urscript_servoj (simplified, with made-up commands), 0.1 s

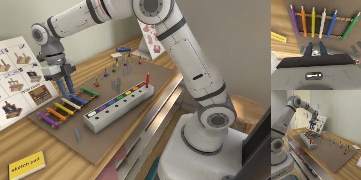R joints -17 34 81 9 80 6, 573 197 113, -29 8 -96, 13 -98 -12, 24. Torso joints 345. Base. Camera 111 499 502, 38 -71 -59, -86 -50 5
servoj([-0.3020, 0.5858, 1.4186, 0.1605, 1.3952, 0.1047])
rq_move(199)
set_torso([0.345])
set_base([0.000, 0.000, 0.0000])

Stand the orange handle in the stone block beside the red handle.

servoj([-0.3402, 0.7780, 1.1468, 0.1712, 1.5970, 0.2575])
